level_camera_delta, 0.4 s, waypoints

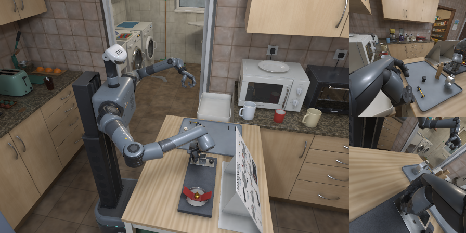R 108 952 977, -1 100 0, -26 0 96, 22, tips 17 27 124, 25 65 125, 6 68 125, -13 41 66. L 95 785 1503, -9 75 -65, -95 13 28, 12, tips 17 -26 108, 26 -66 109, 6 -44 74, -13 -40 66. Base. Camera 1005, 0 56 83, 100 0 0

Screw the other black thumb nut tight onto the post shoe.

R498500500499598500495t501500500i500500501m500500500r500500499 L498499499501500499499t500500500i500500500m500500500r500500499 B500500500
